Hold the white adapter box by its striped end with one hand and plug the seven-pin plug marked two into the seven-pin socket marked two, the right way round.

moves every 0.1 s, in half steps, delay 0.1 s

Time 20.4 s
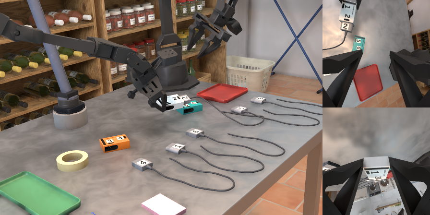C521 R493609525532588534472474593045 L519576568452588503452471583052

R507526453463520484500 L499452531490502494500
R514538456476514485500 L503468512
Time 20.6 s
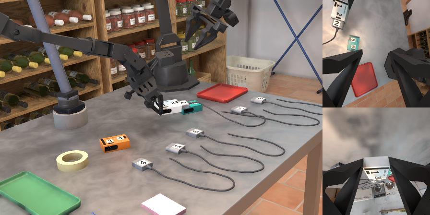C521 R493610523535590524477484596045 L518572571453588502453472584052

R514542464
R515528478497502495500
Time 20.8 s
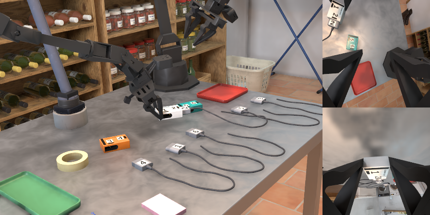C521 R493614519539591514482493598045 L518570573453588502453474584052

R513514487
R512500491
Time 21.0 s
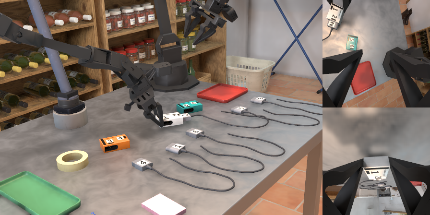C521 R494619517540591511482496598045 L518570573453588502453473584052

R509494496
hold
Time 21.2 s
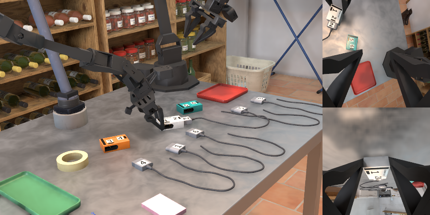C521 R494620516540591512482496598045 L518570573453588502453473584052

hold
R505490497500502498522
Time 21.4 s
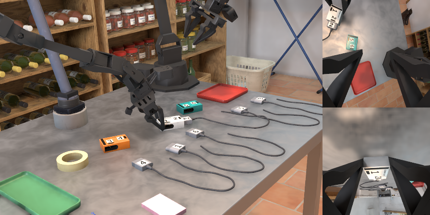C521 R494620516541591512482495598045 L518570573453588502453474584052

hold
hold
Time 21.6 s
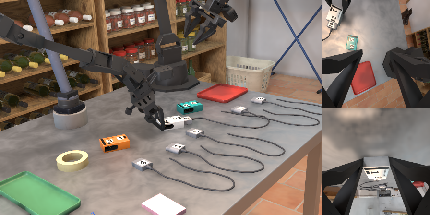C521 R494620515541591511482496598055 L518570573453588502453474584052

L504486499
hold
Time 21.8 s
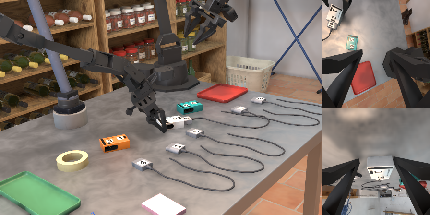C521 R495620514541591510483497598066 L518570573453588502453474584052

hold
R497474513503498497500
R490446517505496497500
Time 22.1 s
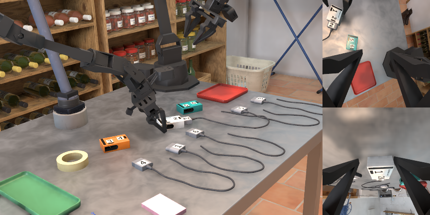C521 R495620514541591510483497598066 L518570573453588501453474584052

R474414512505494495500
R455382502
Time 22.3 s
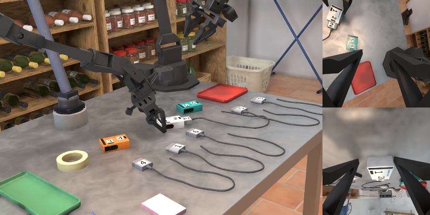C521 R494619514540591510483497598066 L518570573453588501453474584052

R444360489506496492500
R432360475506500492500
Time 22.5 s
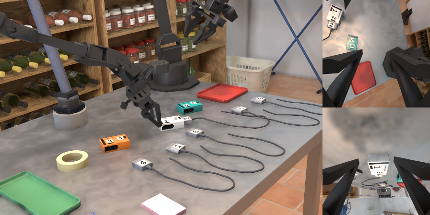C521 R490613514539591511481497598066 L518570573453588501453474584052

R435378470
R451402476506502492500
